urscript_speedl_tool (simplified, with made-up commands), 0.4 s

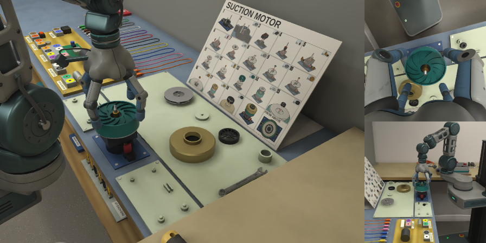R -157 426 655, 0 100 0, 43 0 90, 118, tips 0 -69 158, 69 0 158, 0 68 158, -69 0 158. Base. Camera 1349, 1 58 81, 100 -1 0

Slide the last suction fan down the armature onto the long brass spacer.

speedl(in_tool([0.000, 0.004, -0.012, 0.00, 0.00, 0.00]), a=5)
rq_move(69)
set_thumb([0.000, 0.007, 0.000])
set_index([-0.007, 0.000, 0.000])
set_middle([0.000, -0.005, 0.000])
set_ring([0.005, 0.000, 0.000])
set_base([0.000, 0.000, 0.000])
